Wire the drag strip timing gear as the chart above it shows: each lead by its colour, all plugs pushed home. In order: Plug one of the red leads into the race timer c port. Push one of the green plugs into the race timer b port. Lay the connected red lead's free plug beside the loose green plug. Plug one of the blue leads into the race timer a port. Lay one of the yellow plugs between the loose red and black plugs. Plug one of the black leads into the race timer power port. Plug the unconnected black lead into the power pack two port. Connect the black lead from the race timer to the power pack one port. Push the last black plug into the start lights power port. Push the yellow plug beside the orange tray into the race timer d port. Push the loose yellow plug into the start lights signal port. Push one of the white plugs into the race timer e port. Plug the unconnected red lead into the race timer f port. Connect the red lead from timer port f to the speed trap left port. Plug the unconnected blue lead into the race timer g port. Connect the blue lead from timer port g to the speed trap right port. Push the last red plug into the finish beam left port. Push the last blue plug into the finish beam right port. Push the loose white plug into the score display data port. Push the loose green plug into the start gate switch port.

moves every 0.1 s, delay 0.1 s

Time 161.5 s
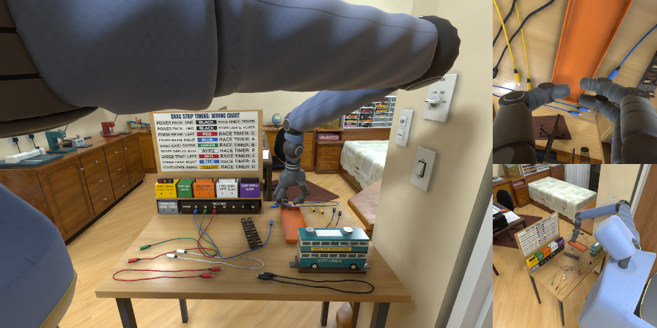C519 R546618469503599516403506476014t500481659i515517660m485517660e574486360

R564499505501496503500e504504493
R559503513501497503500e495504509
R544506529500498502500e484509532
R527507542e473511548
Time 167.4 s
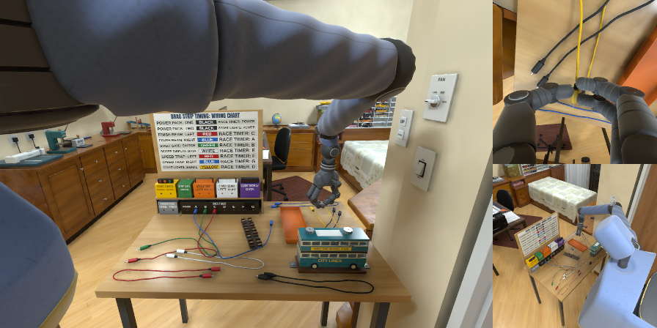C519 R580623479498600507404501471003t500487659i515511660m485514661e566490373

R484454474499486501500
R479458471499485500500t500511493i500492495m500490495
R474464466499485500500
R469470463499485501500t500512493i500491495m500489495
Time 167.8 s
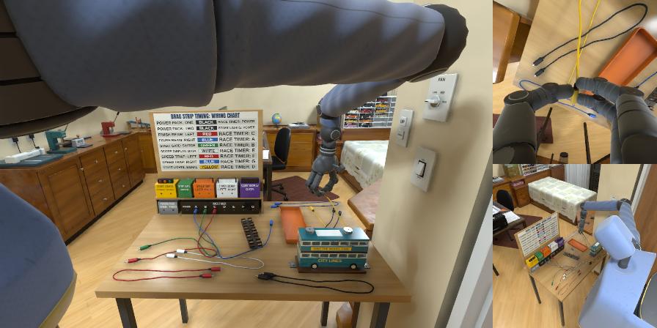C519 R572602468497600508414501450003t500487659i515510660m485514661e576481354

R466478461498486501500
R463483460498486501500
R461489460498486501500
R460493460499486501500
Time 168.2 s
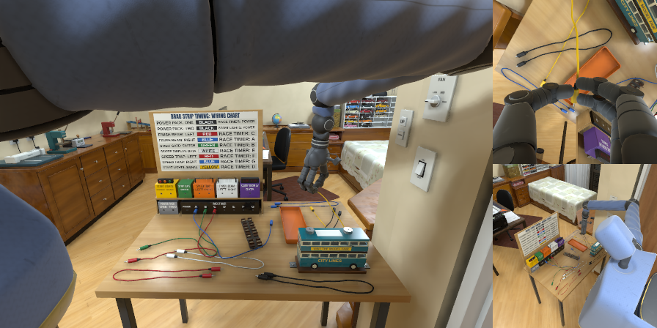C519 R560594453496600506424501435003t500487659i515510660m485514661e581481344

R459498461499486501500t500513492i500490494m500488494
R458502461499486501500
R458507462499486501500
R457510463499486501500
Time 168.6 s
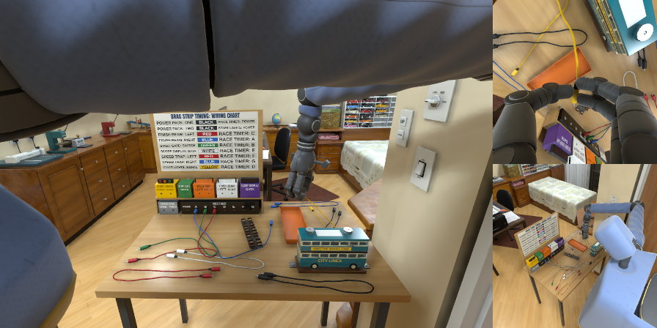C519 R543593438495600506439501421003t500487659i515510660m485514661e584483334

R457512464499486501500
R457513465499485501500
R457515467499484501500e498499503
R457516469499484501500
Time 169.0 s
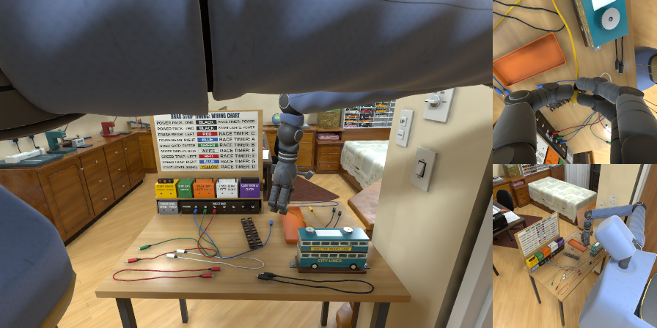C519 R524599423494600504457501410003t500487659i515510660m485514661e585486331

R457518472499484500500
R458523474499483501500
R463530478500484501500
R470538482500487501500
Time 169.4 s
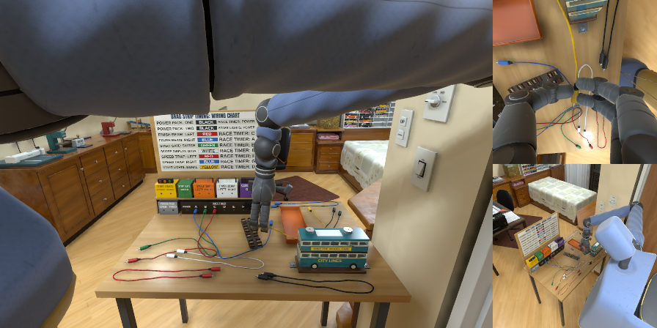C519 R506608411494600501481500402003t500487659i515510660m485514661e583485338

R478544486500491501500e491508523
R484544489500494501500
R490536493501496501500
R494528495501498500500e498519504
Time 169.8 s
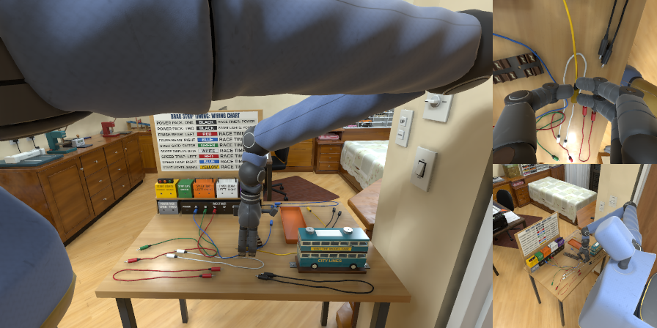C519 R496626406493600500496499400003t500487659i515510660m485514661e579489350

R498520497e501521497
R499515498e502518495
R500508499e503510494
hold
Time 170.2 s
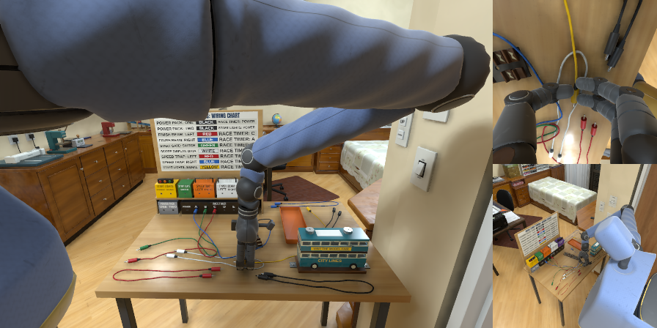C519 R494637404493600500498500400003t500487659i515510660m485514661e578497351

hold
hold
hold
hold
R499499500
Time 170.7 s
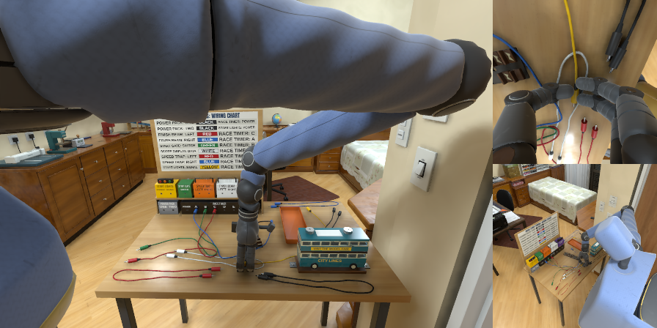C519 R494637404493600500497500400003t500487659i515510660m485514661e578497351

hold
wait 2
Rt500511493i500492495m500489495
Rt500503496i500499497m500496496
Rt500494499i500508499m500504499
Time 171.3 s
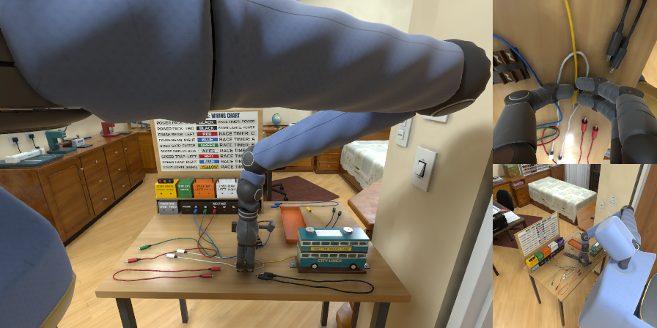C519 R494637405493600500498500400003t500487659i515510660m485514661e578497351

Rt500490500i500510500m500507499
R499499499t500490501i500511501m500508500
R499499499500499500500t500494501i500506501m500505501
Rt500498500
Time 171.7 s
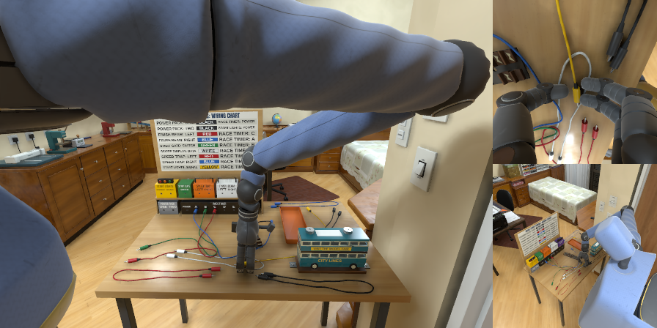C519 R494637405493600500498500400020t500478659i515520660m485521660e578497351

R499499499500500500500
Rt500501500
Rm500499500
hold
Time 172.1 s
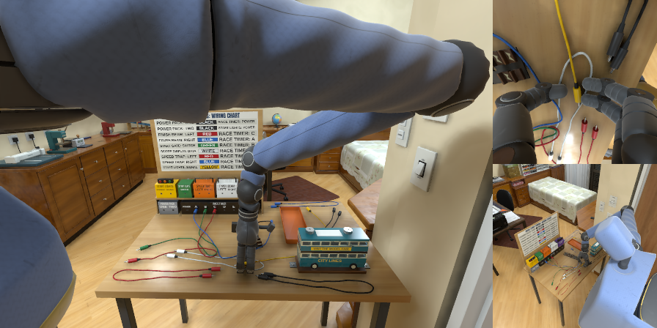C519 R494637405493600500498500400022t500477659i515521660m485522660e578497351

hold
hold
hold
hold
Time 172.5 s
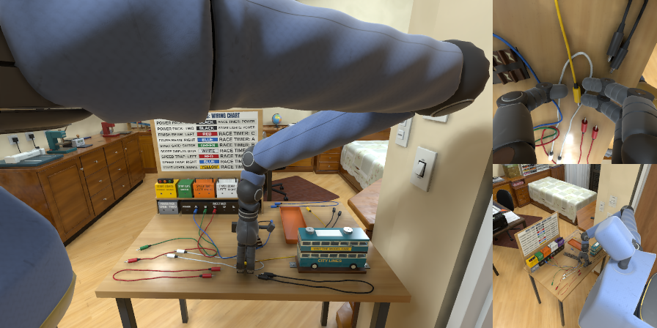C519 R494637405493600500498500400021t500478659i515521660m485521660e578497351

R500489500
R501478501500501500500t500503500i500497501m500497500
R508471507500505500500t500503499i500498499m500497499
R517469515500510501500t500503500i500497500m500497500
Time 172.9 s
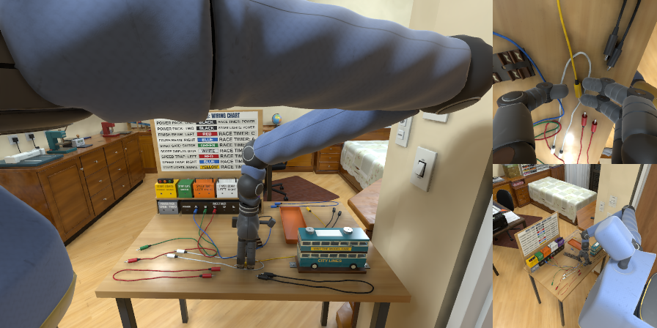C519 R495631405493600500497500400018t500479659i515520661m485520660e579496349

R528468523500516501500t500503498i500497498m500497498
R538469529500521501500t500501500i500498500m500499500
R545479532500524501500t500502499i500497499m500497499e507494481
R550490533500527501500t500498501i500501501m500501501e506494484
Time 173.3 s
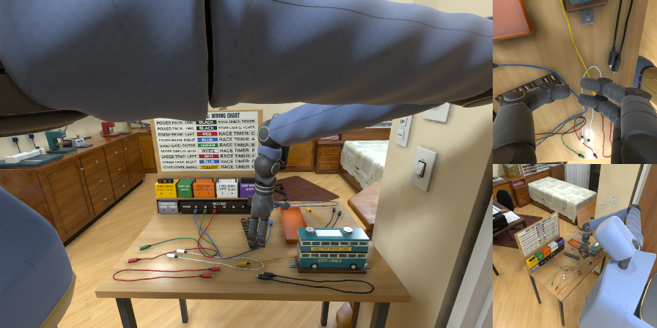C519 R509619416491600503471500404013t500482658i515517659m485517659e582492339

R552497532501528501500t500499501i500501501
R552498532501528500500i500501501
R553498532501529500500
R552498532502529500500
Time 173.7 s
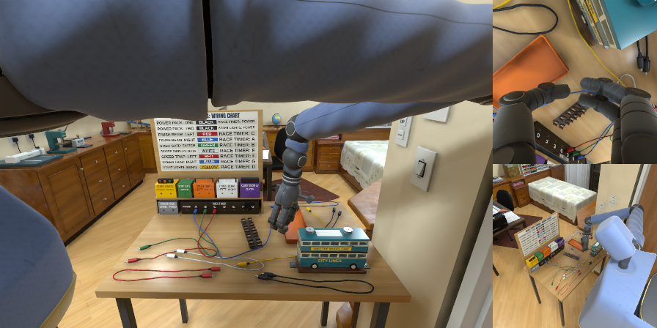C519 R532618430491599506435499424014t500481659i515518660m485518660e584491334

R552499531502528500500
R552499531502528499500
R552498533502529499500e497498512
R552498532502529499500
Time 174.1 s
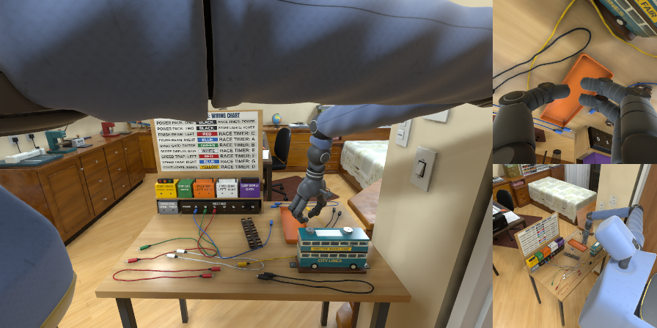C519 R555618444494599511409499458014t500481659i515518660m485518660e584492334

R553497533503529499500
R552498532503529499500
R551498534502528498500
R549500536502527498500
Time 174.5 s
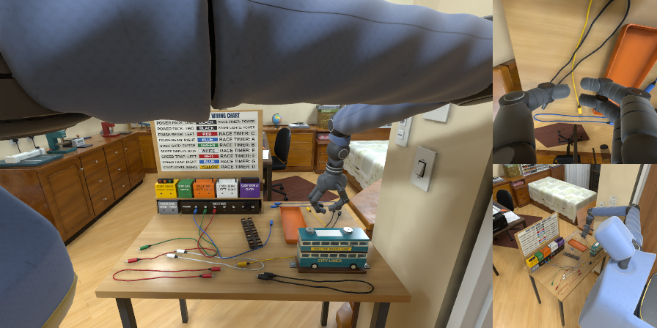C519 R579618458499599515400498501014t500481659i515518660m485518660e582492341

R540502544502522498500e479506546
R531505550502517498500e472507557
R519506554501511498500
R511507550501507498500
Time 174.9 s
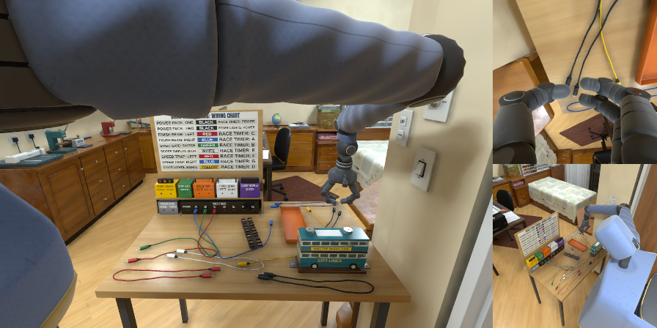C519 R596620477503599516405499530014t500481659i515518660m485518660e574493359

R504505539
R502503527501502498500
R500501512
hold
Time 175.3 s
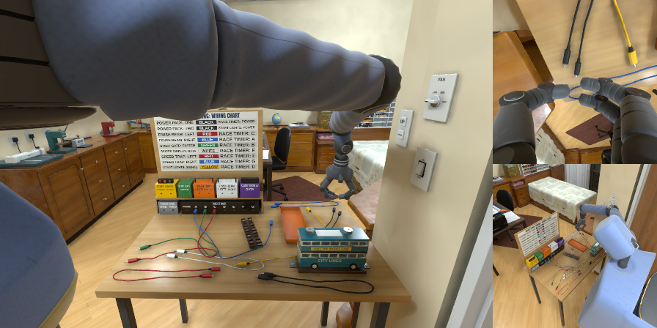C519 R599623492505599515407499536014t500481659i515518660m485518660e562498378

hold
hold
hold
hold
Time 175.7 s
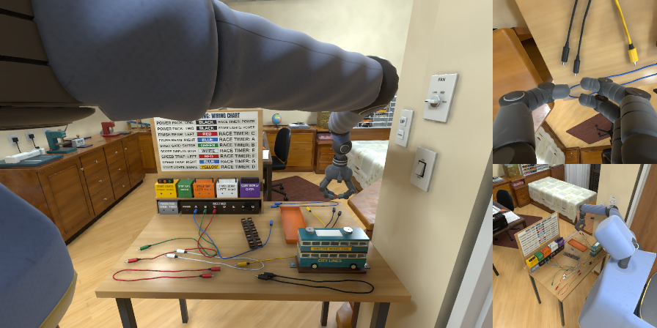C519 R599623493506599516406500535014t500481659i515518660m485518660e561499379

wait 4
R499497498
hold
hold
hold
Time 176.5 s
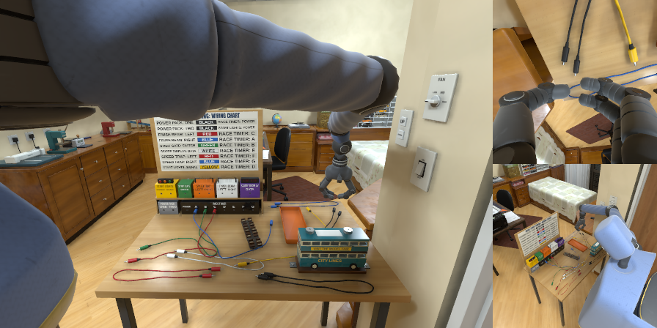C519 R599623492506599516406500535014t500481659i515518660m485518660e562499379

R498507496497500501500
R497517494494500501500
R496521495494500501500
R496520495495500501500
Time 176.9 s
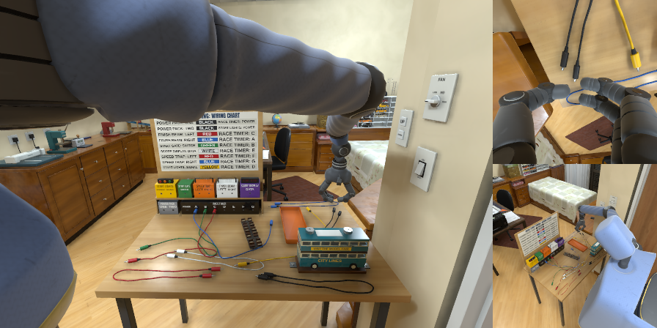C519 R598628491504599511406500535014t500481659i515518660m485518660e558501384

R498516496497500501500
R499513496
R497509493
R495506489
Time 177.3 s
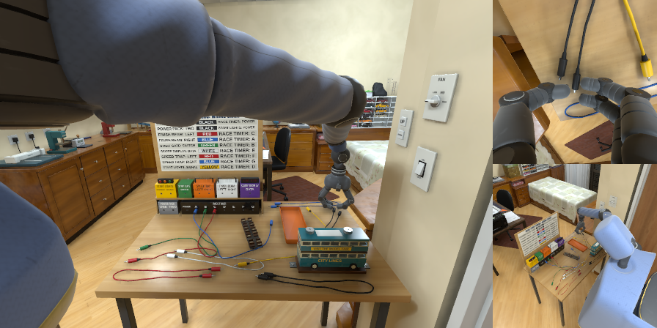C519 R598636490503600507406500535014t500481659i515518660m485518660e552507390

R494501487500500500500
R494499487
R496498490
hold
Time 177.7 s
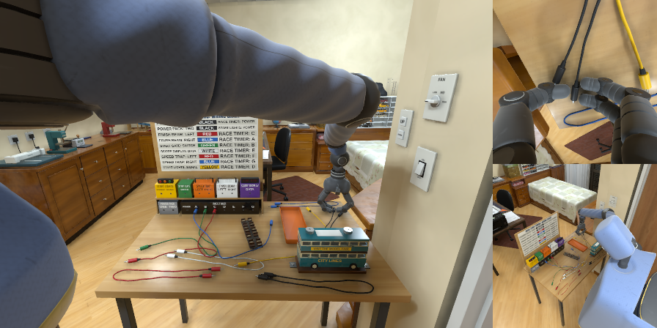C519 R596637486503600507406500535014t500481659i515518660m485518660e557507385

hold
hold
hold
hold
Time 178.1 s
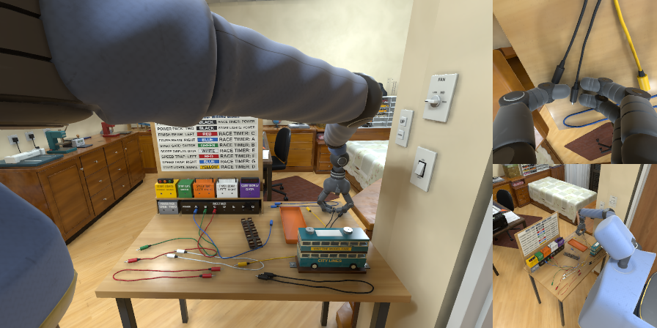C519 R596637486503600507406500535014t500481659i515518660m485518660e557506384

hold
hold
hold
R498498498t500505500i500496500m500496500
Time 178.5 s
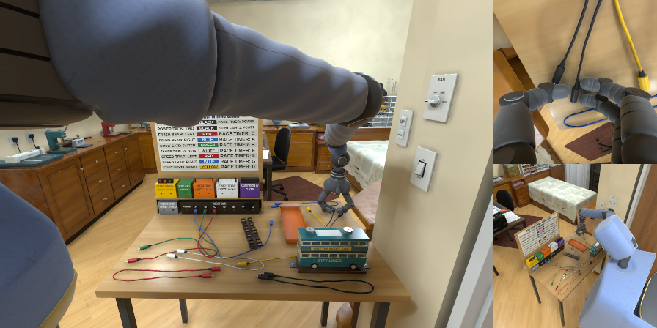C519 R596637485503600507406500535014t500481659i515518660m485518660e557506384

R498498497i500495500m500495500
Rt500505500i500495500m500495500
Rt500504500i500495500m500495500
Rt500501500i500495500m500499500
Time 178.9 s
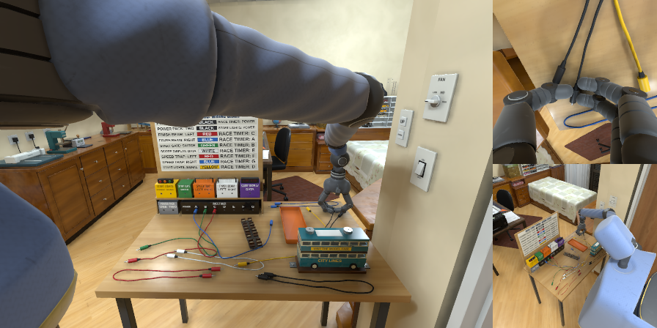C519 R596637485503600507406500535005t500486659i515513660m485514660e558506383

Rt500498500i500494500
Ri500494499m500500499
Rt500503498i500498498m500497498
Rt500505498i500499498
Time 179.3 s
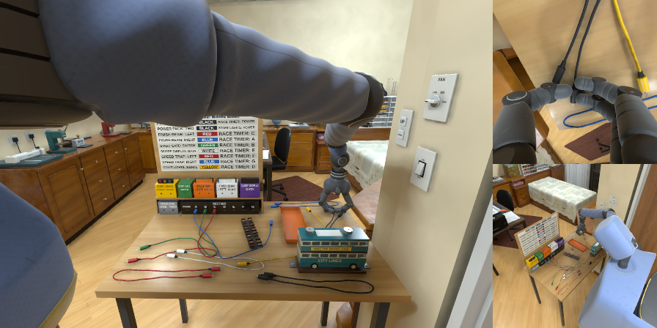C519 R596637485503600507406500535004t500484659i515508661m485513660e558506383

Rm500497499
Rm500496499
Ri500498498
Rt500505497i500497498m500495498
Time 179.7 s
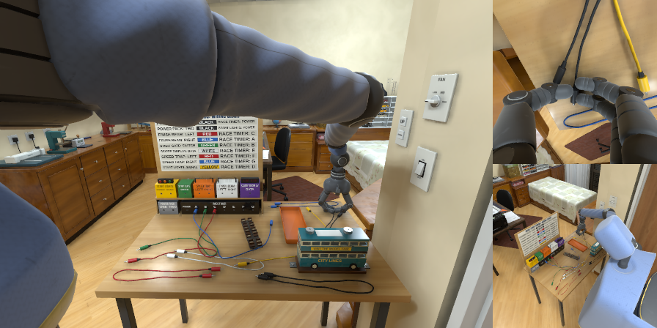C519 R596637485503600507406500535003t500486659i515510660m485513660e558506383

hold
hold
Rt500506496i500496497m500494497
hold
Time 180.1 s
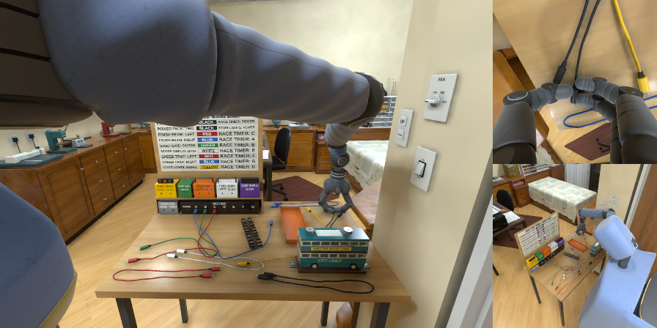C519 R596637485503600507406500535003t500486659i515510660m485513661e558506383

hold
Rt500508496i500494497m500493497
R498492498
R498481498t500509495i500494496m500492496
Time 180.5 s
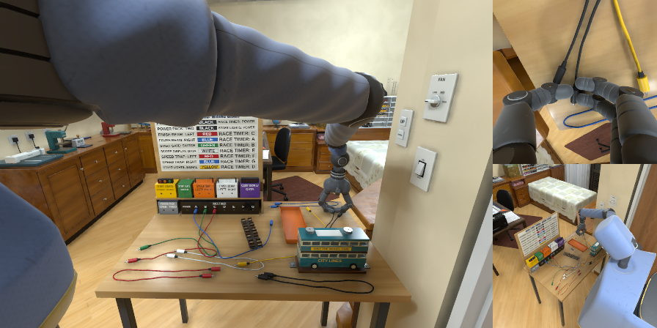C519 R596637485503600507406500535003t500486659i515510660m485513661e558506383

R496470494e505484497
R491463488500499499500t500510494i500493495m500491495
R487458482499498499500
R483456477499498499500
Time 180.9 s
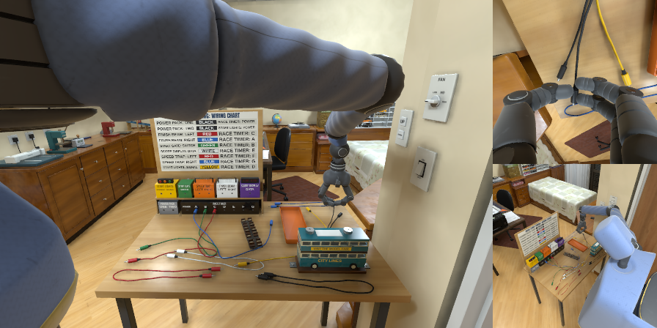C519 R593624482504600507406501534003t500486659i515509660m485514661e563498377

R478457476499498499500t500511493i500492495m500489494
R472460477498497498500
R464465480498497498500
R456471482498497499500t500512493i500491495m500488494
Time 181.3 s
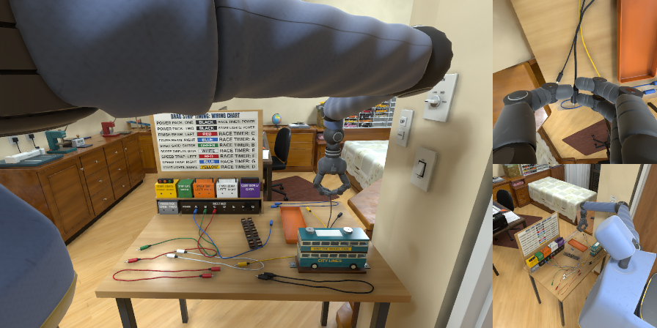C519 R583607473507600507405505530003t500486659i515509660m485514661e572489363

R452478483498497499500
R450482485498498499500e499493501
R449484486498498499500e497492505
R447484487499497499500e496495507
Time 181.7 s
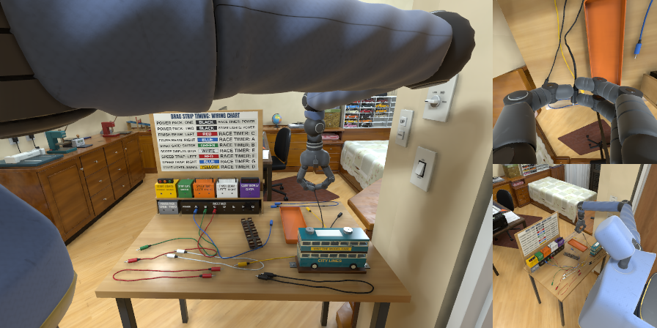C519 R564598466510599506404508527003t500486659i515509660m485514661e575485358

R446485488499497498500e495494509
R445487489e491487515
R446490491498498499500e488487520
R445492492498497499500e486485522
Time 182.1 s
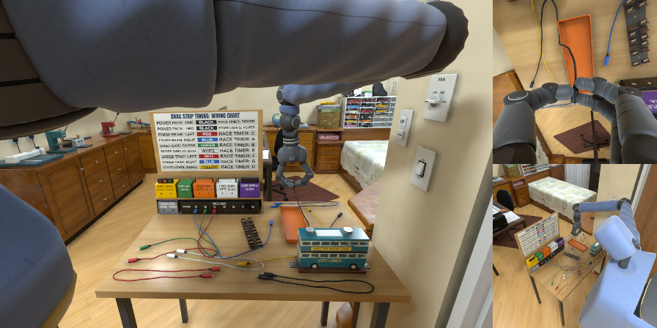C519 R542593462512599506403511524003t500486659i515509660m485514661e573481360

R445495494499497498500e481483528
R445497495499497498500e480487529
R445499497499498499500e479494530
R446501497499498499500e476496532
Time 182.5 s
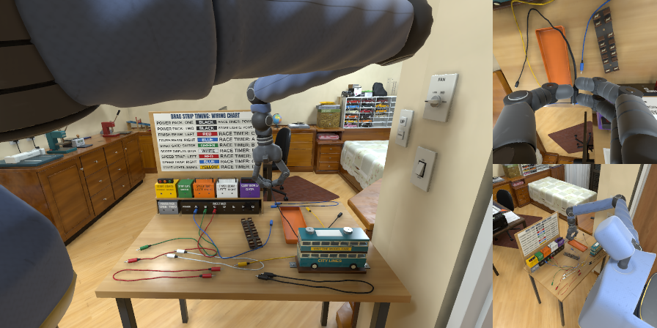C519 R516592460516599505403514519003t500486659i515509660m485514661e565474374

R445502498499497498500e471487535
R445502499e467485536
R445502500500498499500e466490535
R446502498500497498500
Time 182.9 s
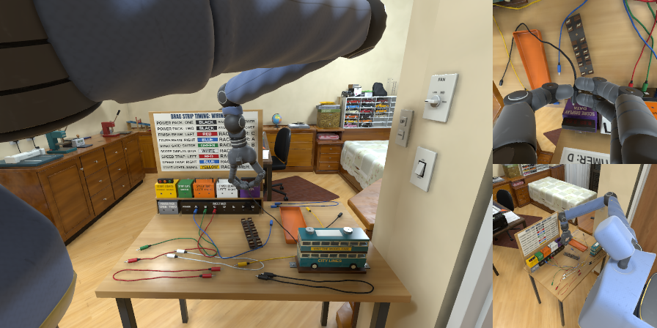C519 R496593461518598505403517516003t500486659i515509660m485514661e555469386

R446503499500497498500
R447505500499497499500e458495535
R447507502499497499500e452486535
R447508504500498498500e451493534
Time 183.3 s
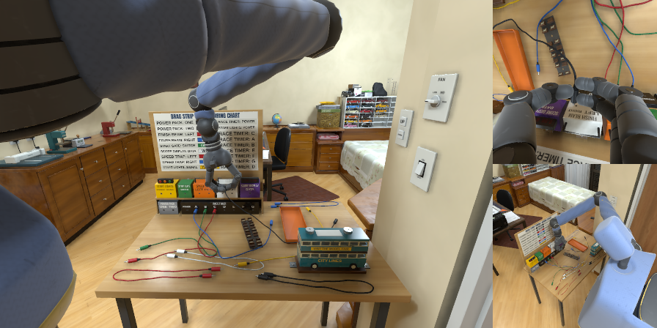C519 R473596462521598505403520512003t500486659i515509660m485514661e539467402

R447511505500498498500e453505532
R449513506500497498500e453511530
R450516508500497498500e452513528
R452519508500497498500e451517526
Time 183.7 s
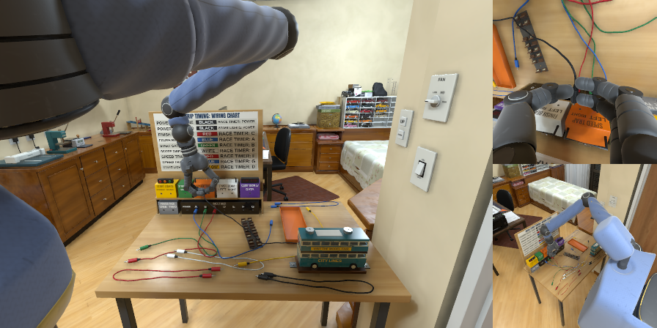C519 R451601465524597505403524508003t500486659i515509660m485514661e517466416

R455525507500497498500e453520523
R460533506501497499500
R467540505501498499500
R474542504501498499500
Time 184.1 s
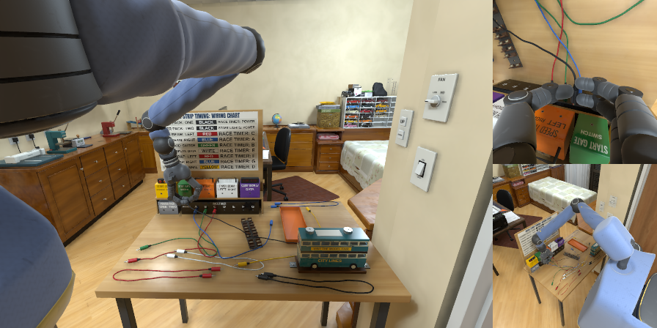C519 R433614469527596506404526504003t500486659i515509660m485514661e497473427

R480538502e471530510
R485529501501499500500
R491517500
R496507499
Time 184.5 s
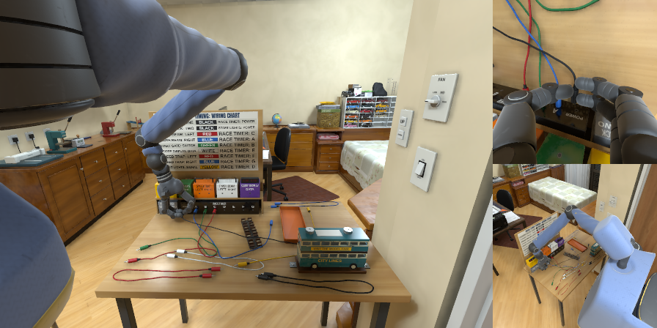C519 R425630471528596506404528503003t500486659i515509660m485514661e484486432

hold
hold
hold
hold
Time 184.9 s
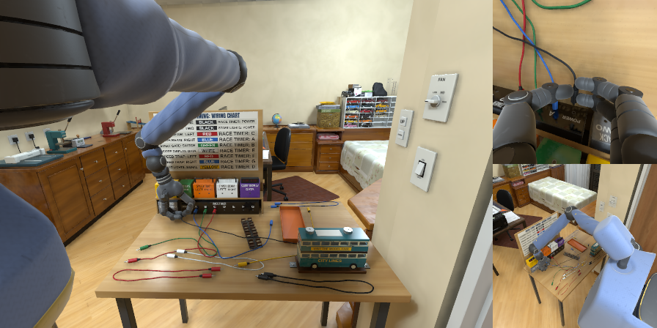C519 R425630471527596507404527503003t500486659i515509660m485514661e484487432

hold
hold
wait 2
R500499499
hold
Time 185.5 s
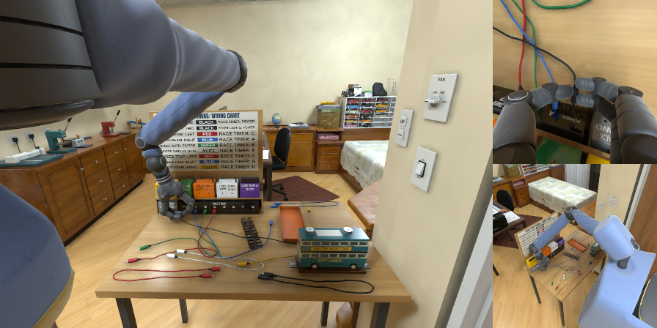C519 R425630471527596507404527503003t500486659i515509660m485514661e484487432

hold
hold
R499500504t500515491i500489493m500486492
R500501509500500499500t500515490i500488492
R500502511500499499500i500488493m500485492
